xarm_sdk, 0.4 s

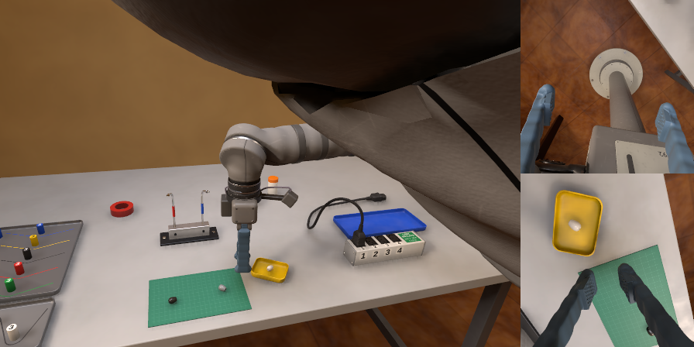R 602 51 62, -1 0 -100, -67 74 1, 28. L 304 152 434, 0 0 -100, 3 -100 0, 124. Camera 224 515 530, 54 -74 -40, -79 -61 4
right.set_servo_cartesian([601.7, 51.5, 62.0, 179.6, -0.4, -138.0])
right.set_gripper_position(192)
left.set_servo_cartesian([304.2, 152.2, 434.2, 179.9, 0.0, 1.6])
left.set_gripper_position(850)

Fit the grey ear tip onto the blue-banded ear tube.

right.set_servo_cartesian([620.7, 98.1, 48.1, 180.0, 0.0, -170.0])
left.set_servo_cartesian([304.3, 152.3, 434.2, 179.9, 0.0, 1.6])
